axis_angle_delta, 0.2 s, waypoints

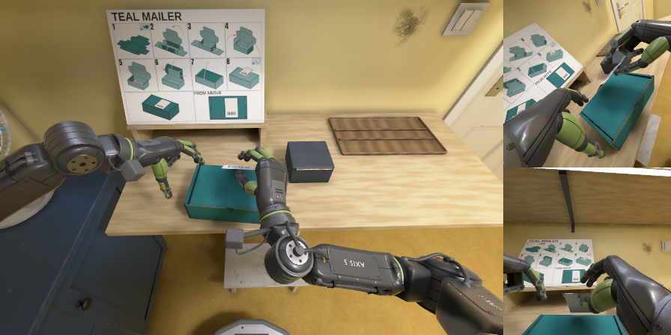R 441 21 1032, 74 53 -41, 63 -34 70, 19, tips 15 29 125, 23 63 125, 6 63 125, -10 40 66, -21 40 59. L 438 161 997, 4 -21 -98, -83 54 -15, 92, tips 15 7 124, 24 -100 125, 6 -100 125, -10 -40 66, -22 -40 59. Base. Head 0 49. Camera 101 2 1411, 66 0 -75, 0 -100 0

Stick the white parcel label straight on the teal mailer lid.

right position: 0.0 0.1 -0.4; rotation: -0.15 -0.17 0.98 0.1; gripper: 1.9; thumb: 0.0 0.0 -0.1; index: 0.0 0.0 0.0; middle: 0.0 0.0 0.0; ring: 0.0 0.0 0.0; little: 0.0 0.0 0.0
left position: 0.0 0.0 0.0; gripper: 9.2; thumb: 0.0 0.0 0.0; index: 0.0 0.0 -0.1; middle: 0.0 0.0 0.0; ring: 0.0 0.0 0.0; little: 0.0 0.0 0.0
base: 0.0 0.0 0.0
